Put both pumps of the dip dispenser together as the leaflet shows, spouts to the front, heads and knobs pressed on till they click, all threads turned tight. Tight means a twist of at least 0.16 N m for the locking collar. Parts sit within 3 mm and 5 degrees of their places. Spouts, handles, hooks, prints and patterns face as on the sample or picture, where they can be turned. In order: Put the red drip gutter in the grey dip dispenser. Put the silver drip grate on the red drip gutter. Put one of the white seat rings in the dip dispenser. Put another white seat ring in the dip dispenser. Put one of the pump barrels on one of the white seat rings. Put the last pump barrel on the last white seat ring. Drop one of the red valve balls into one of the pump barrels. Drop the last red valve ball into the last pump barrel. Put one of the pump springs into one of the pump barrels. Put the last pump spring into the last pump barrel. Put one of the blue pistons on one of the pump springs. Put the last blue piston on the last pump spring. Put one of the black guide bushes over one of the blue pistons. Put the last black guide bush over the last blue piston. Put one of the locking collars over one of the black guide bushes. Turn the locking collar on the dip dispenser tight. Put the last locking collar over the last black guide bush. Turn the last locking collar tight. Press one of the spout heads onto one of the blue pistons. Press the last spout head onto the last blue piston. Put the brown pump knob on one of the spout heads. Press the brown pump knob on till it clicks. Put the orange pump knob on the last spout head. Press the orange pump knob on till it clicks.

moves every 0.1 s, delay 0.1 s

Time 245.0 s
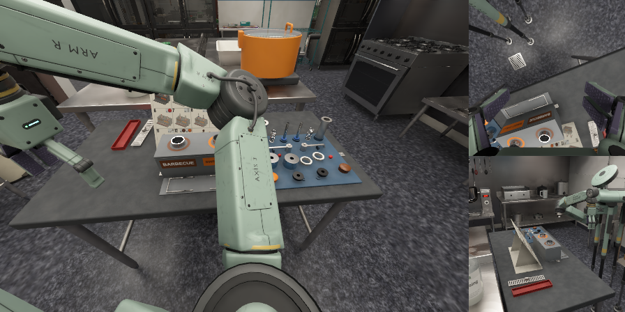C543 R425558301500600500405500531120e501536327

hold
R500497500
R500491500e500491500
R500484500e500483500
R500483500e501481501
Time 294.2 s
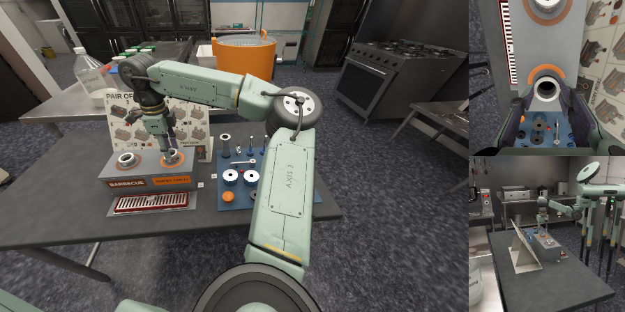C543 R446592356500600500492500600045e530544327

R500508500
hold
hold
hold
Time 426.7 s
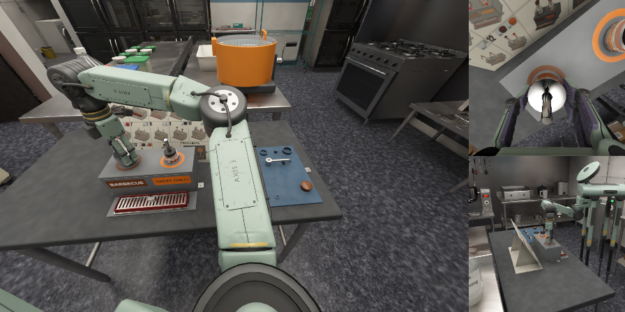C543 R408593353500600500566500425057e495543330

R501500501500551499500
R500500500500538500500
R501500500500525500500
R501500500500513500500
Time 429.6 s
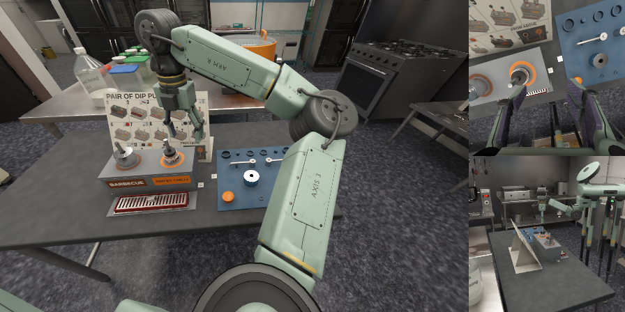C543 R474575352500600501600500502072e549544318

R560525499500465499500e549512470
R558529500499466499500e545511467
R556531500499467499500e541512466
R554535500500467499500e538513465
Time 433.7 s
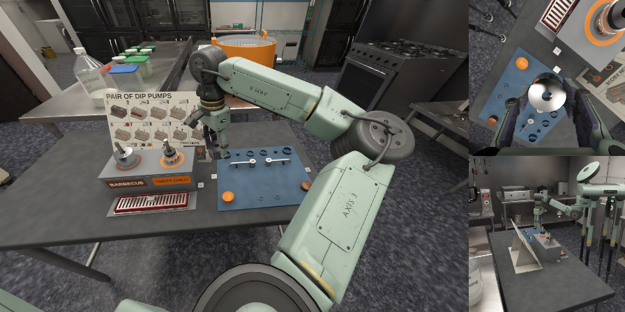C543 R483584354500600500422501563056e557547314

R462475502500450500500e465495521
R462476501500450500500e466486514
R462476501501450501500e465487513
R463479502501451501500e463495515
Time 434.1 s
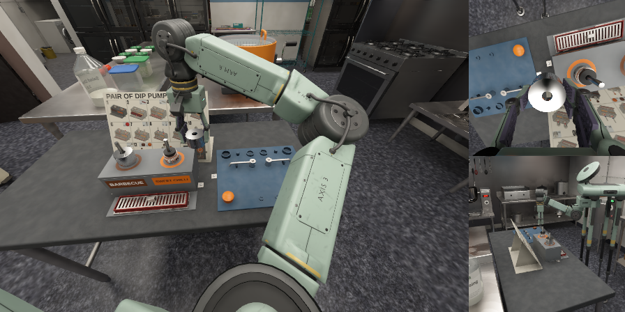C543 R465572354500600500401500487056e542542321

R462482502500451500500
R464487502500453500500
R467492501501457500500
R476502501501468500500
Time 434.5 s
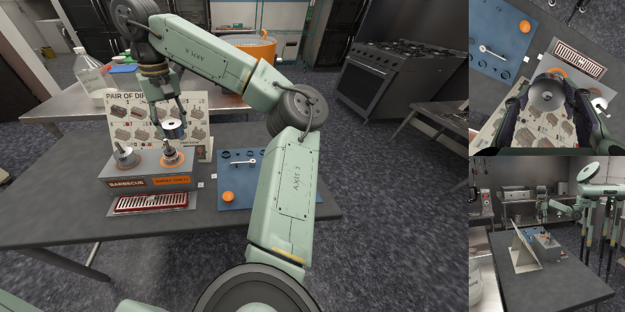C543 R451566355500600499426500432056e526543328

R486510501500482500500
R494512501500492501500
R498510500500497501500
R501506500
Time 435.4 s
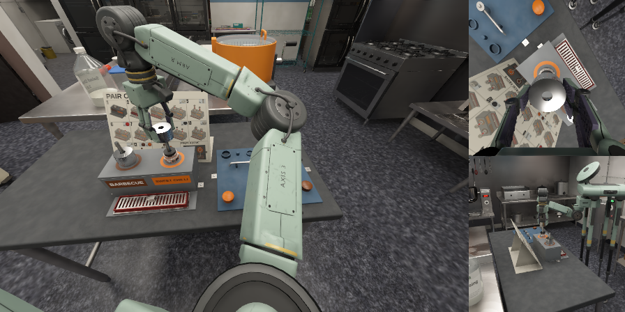C543 R446570356500600500445500416056e524546330

R500514500e507493496
R500521500e508499498
R500526500
R500527500
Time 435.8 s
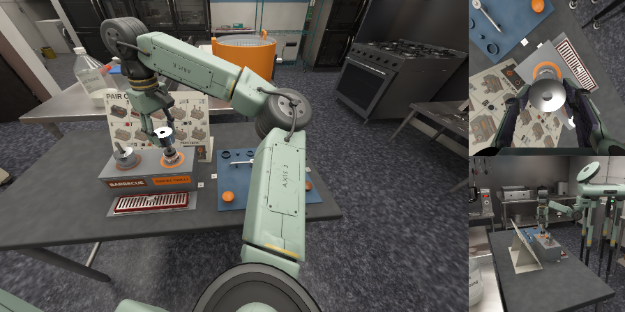C543 R445577356500600500445500416056e527547329

R500527500
R500520501
R500516500
R500511500
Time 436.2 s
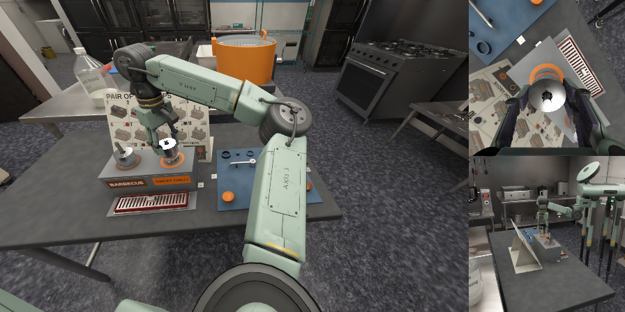C543 R445588356500600500445500416056e529551330

R500510500
R500506500
hold
hold
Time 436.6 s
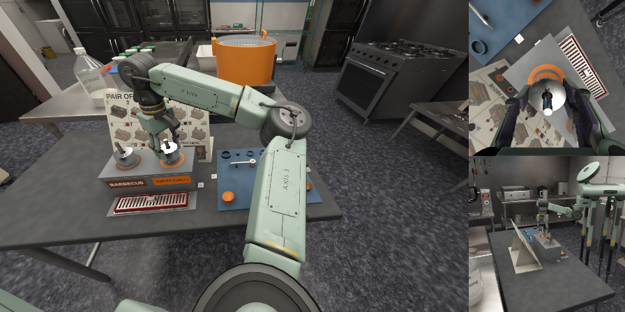C543 R445591356500600500445500416056e529553330

R500502500500510500500
R500502500500522500500
R500502500500538500500
R500502500500551500500
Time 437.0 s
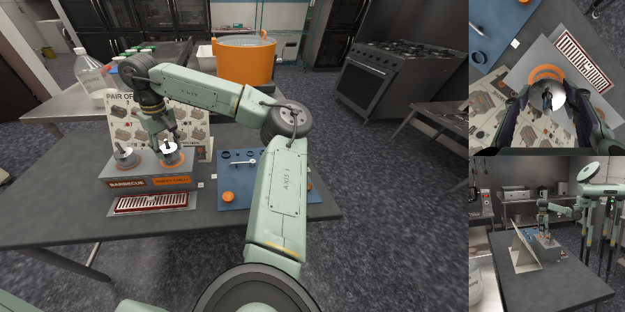C543 R445591356500600500417500444056e529551330

R500502500500558500500
R500502500500561500500
R500502500500562500500
R500502500500561500500
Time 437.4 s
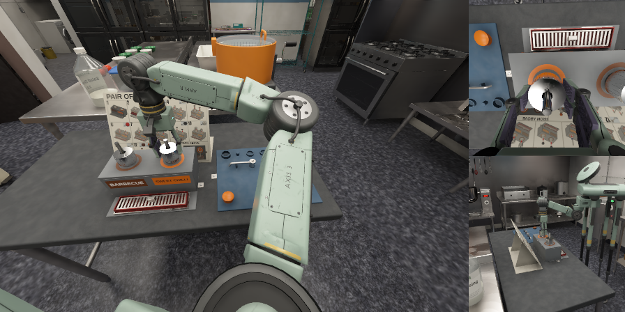C543 R445591356500600500402500517056e530545327

R500502500500561500500e501494497
R500502500500562500500
R500502500500561500500e500500500
R500502500500562500500e501500500
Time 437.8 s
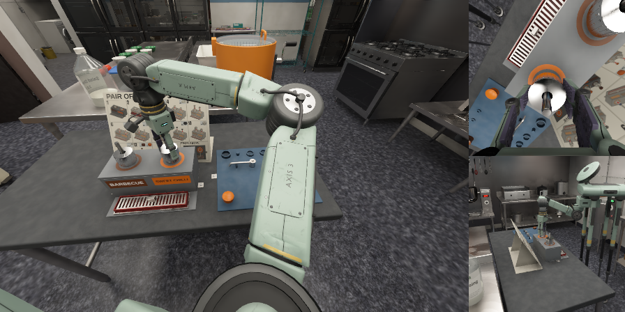C543 R445591356500600500451500587056e530542326

R500502500500561501500e501504502
R500502500500561501500e501501500
R500502501500561500500e500500500
R500502501500561500500e500500500
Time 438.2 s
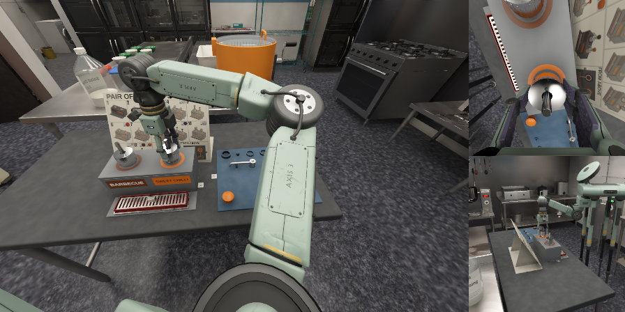C543 R445591356500600500536500593056e530542326

R500502501500561500500e500502501
R500502501500561500500e500502501
R500502501500562500500e500498499
R500502501500562500500e500501500
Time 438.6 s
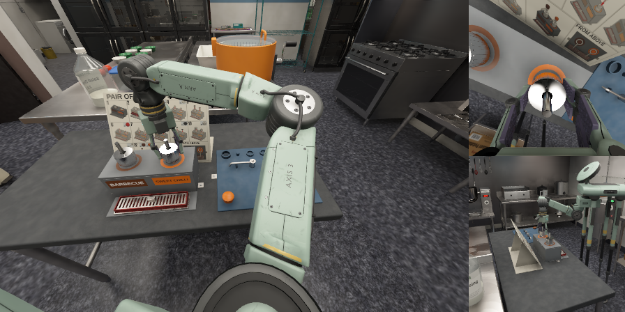C543 R445591356500600500595500532056e530542326

R500502501500561500500e502500499
R500502501500562500500e501503501
R501502500500562500500e501499499
R501502500500560500500e501503501
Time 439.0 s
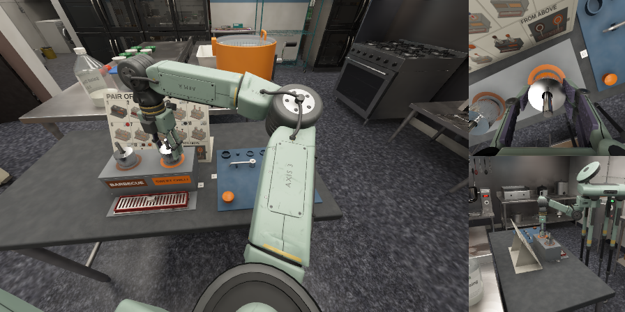C543 R445591356500600500579500439056e530542326

R501502500500560500500e501500500
R501502500500555500500
R501502500500541500500
R501502500500526500513
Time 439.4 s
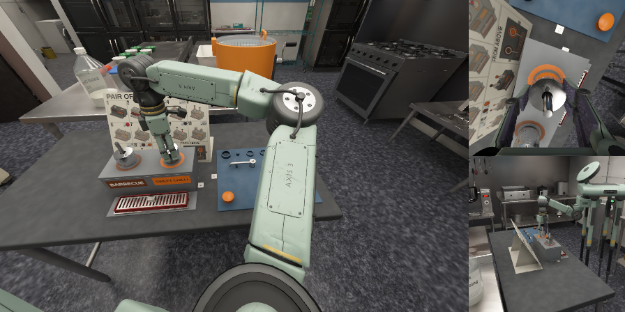C543 R445591356500600500527500404056e530540325

R501502500500514500500
hold
hold
hold
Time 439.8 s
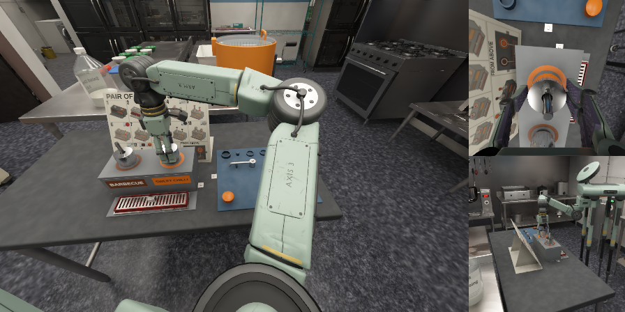C543 R446592356500600500515500401069e530539325

hold
R499500500500498500500
R499500500500491500500
R500500500500482500500
R500500500500467500500
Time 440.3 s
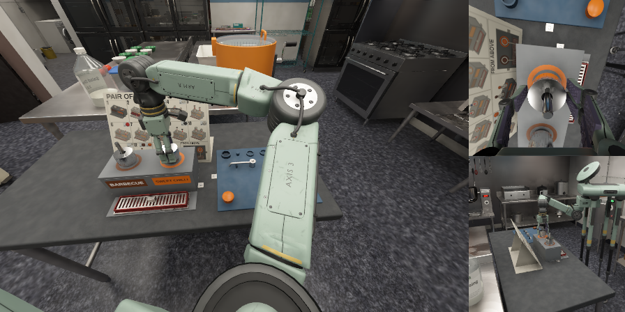C543 R445592356500600500523500403069e530540325

R500500500500453500500e501517507
R500500500500446500500
R500500500500443500500
R500500500500443500500
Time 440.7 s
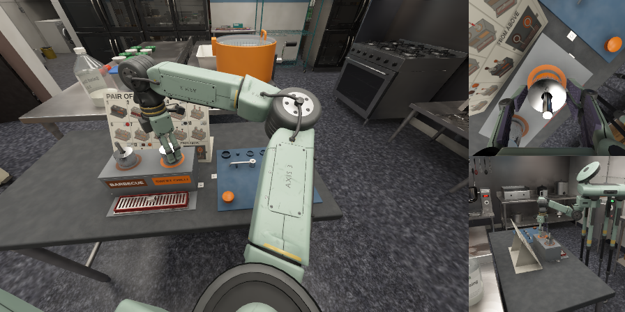C543 R445592356500600500579500439069e530546328

R500501500500444500500
R500501500500443500500
R500500500500443500500e499508503
R500500500500443500500e501501500
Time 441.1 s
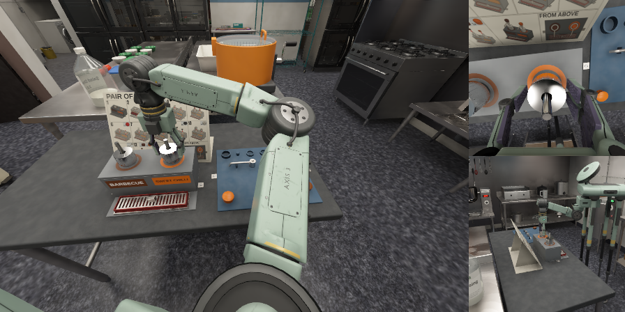C543 R445592356500600500599500517069e529551330

R500500500500443500500
R500500500500443500500e500497499
R500500500500443500500
R500499500501444500500
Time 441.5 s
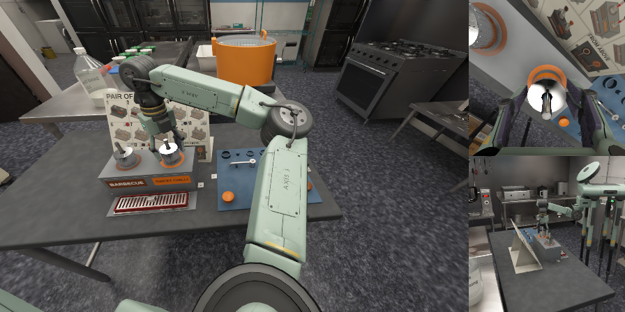C543 R445592356500600500554500584069e529551330

R500500500500443500500e501498499
R500500500500444500500
R500500500500444500500e500500500
R500501500500444500500e500496499
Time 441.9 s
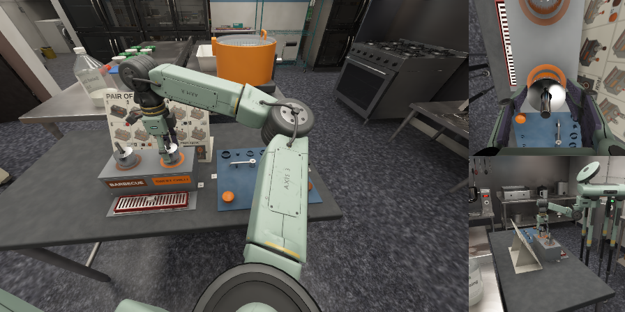C543 R445592356500600500474500597069e529552330

R500500500500444500500
R500499500500442500500e499503501
R500501500500444500500e500498499
R500500500501443500500
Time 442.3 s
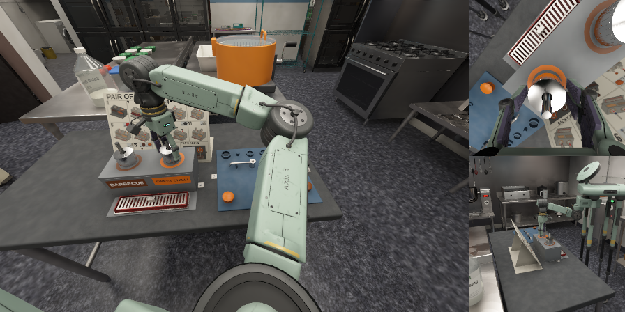C543 R445592356500600500411500546069e529551330

R500500500500443500500e500503501
R500500500500442500500e499498500
R500500500500444500500
R500500500500447500500
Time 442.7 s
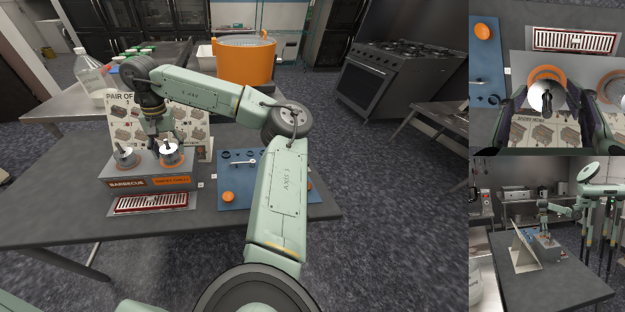C543 R445592356500600500410500457069e530552330

R500501500500451500500
R500500500500464500500
R500500500501477500479
R500500500501489500500
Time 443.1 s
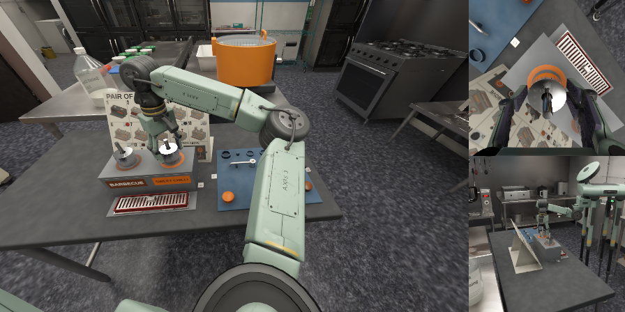C543 R445592356500600500443499418069e529556331

R500500500
hold
hold
hold
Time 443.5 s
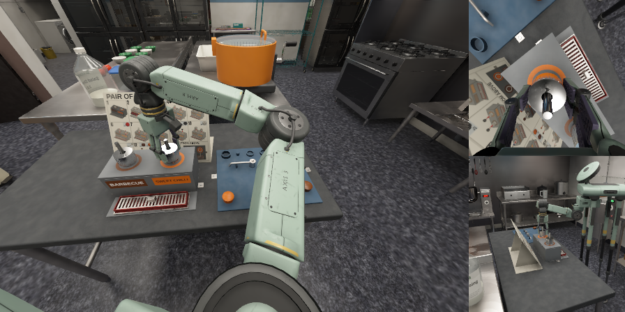C543 R445592356500600500448500415057e529556331

hold
hold
hold
hold
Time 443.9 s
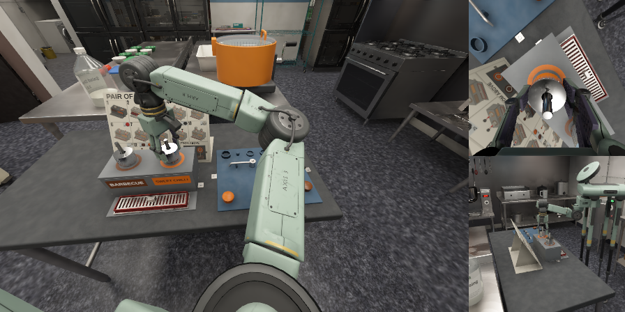C543 R445592356500600500448500415056e529556331

R500500500500508500500
R500500500500519500500
R500500500499534500500
R500500500499547500500
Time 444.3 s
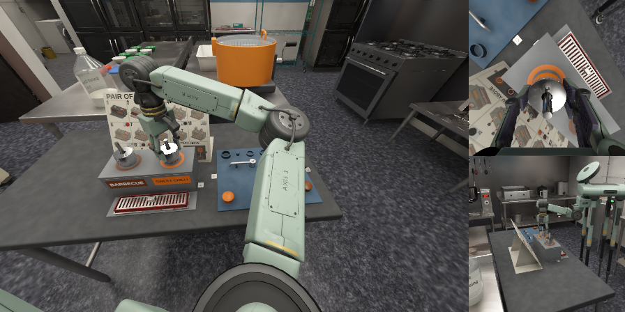C543 R445592356500600500433500426056e529554331

R500500500500554500500
R500500500500556500500e502483494
R500500500500556500500
R500500500500557500500
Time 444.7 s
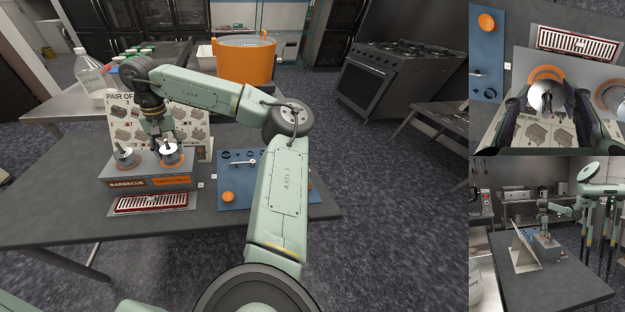C543 R445592356500600500400500495056e530548329

R500500500500557500500
R500500500500556500500
R500500500500557500500e502495497
R500500500500557500500e501499499
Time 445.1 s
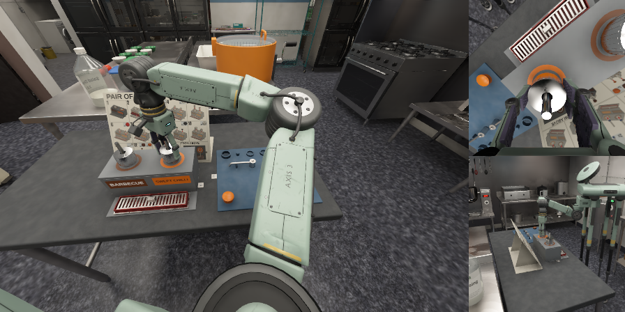C543 R445592356500600500429500570056e530543327

R500500500500556500500e500501500
R500500500500556500500e501501500
R500500500500556500500e501499499
R500500500500556500500e502501500
